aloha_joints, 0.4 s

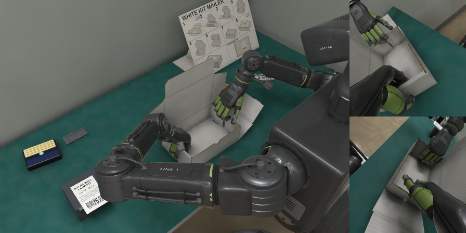R joints 35 41 -39 107 69 -88 -39, 410 -180 70, -2 -24 -97, 12 96 -24, 0, tips 64 96 80, 23 80 105, 5 83 111, -13 78 106, -31 68 91. L joints 76 40 -102 96 98 -45 -42, 423 95 30, -1 11 -99, 1 99 11, 15, tips 16 -36 122, 21 -65 125, 4 -67 124, -13 -68 121, -28 -67 109. Torso joints 428. Base. Camera -130 599 989, 53 -46 -71, -66 -75 0
[1.322, 0.690, -1.788, 1.678, 1.707, -0.788, -0.732, 0.16, 0.016, -0.036, 0.122, 0.021, -0.065, 0.125, 0.004, -0.067, 0.124, -0.013, -0.068, 0.121, -0.028, -0.067, 0.109, 0.617, 0.708, -0.686, 1.861, 1.199, -1.543, -0.674, 0.00, 0.064, 0.096, 0.080, 0.023, 0.080, 0.105, 0.005, 0.083, 0.111, -0.013, 0.078, 0.106, -0.031, 0.068, 0.091, 0.428, 0.000, 0.000, 0.000]

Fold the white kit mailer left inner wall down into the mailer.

[1.318, 0.688, -1.788, 1.669, 1.709, -0.788, -0.740, 0.00, 0.017, -0.051, 0.117, 0.020, -0.050, 0.120, 0.004, -0.062, 0.123, -0.013, -0.065, 0.121, -0.028, -0.064, 0.109, 0.620, 0.701, -0.701, 1.842, 1.185, -1.554, -0.668, 0.00, 0.064, 0.096, 0.080, 0.023, 0.082, 0.106, 0.004, 0.084, 0.111, -0.016, 0.081, 0.108, -0.032, 0.068, 0.091, 0.428, 0.000, 0.000, 0.000]
